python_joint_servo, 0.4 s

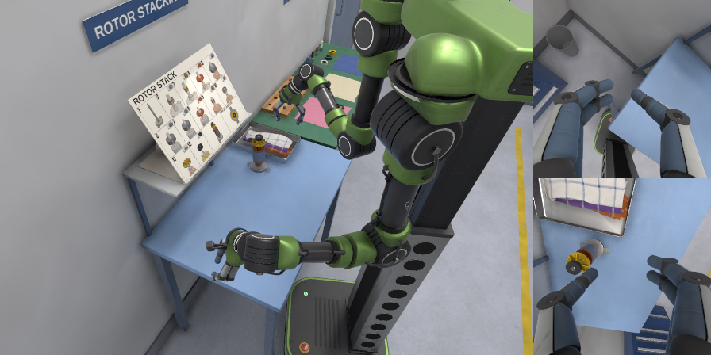R joints 59 -8 120 33 -88 129, 315 -498 273, 1 0 -100, -100 4 -1, 68, tips 0 -43 145, 12 42 146, -12 42 146. L joints 23 -13 125 50 -90 82, 464 262 302, 47 0 -88, 23 -97 12, 24, tips 0 21 146, 12 -20 147, -12 -20 146. Torso joints 833. Base. Camera 303 767 1153, 6 -71 -70, -99 -10 2
right.servo_j([1.038, -0.135, 2.102, 0.576, -1.536, 2.255])
right.gripper.move(0.068)
right.move_thumb(0.000, -0.043, 0.145)
right.move_index(0.012, 0.042, 0.146)
right.move_middle(-0.012, 0.042, 0.146)
left.servo_j([0.394, -0.229, 2.175, 0.873, -1.575, 1.440])
left.gripper.move(0.024)
left.move_thumb(0.000, 0.021, 0.146)
left.move_index(0.012, -0.020, 0.147)
left.move_middle(-0.012, -0.020, 0.146)
torso.move(0.833)
base.move(0.000, 0.000, 0.000)

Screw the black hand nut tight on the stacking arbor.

right.servo_j([1.076, -0.140, 2.108, 0.597, -1.571, 2.207])
right.gripper.move(0.069)
right.move_index(0.012, 0.043, 0.146)
left.move_middle(-0.012, -0.019, 0.146)
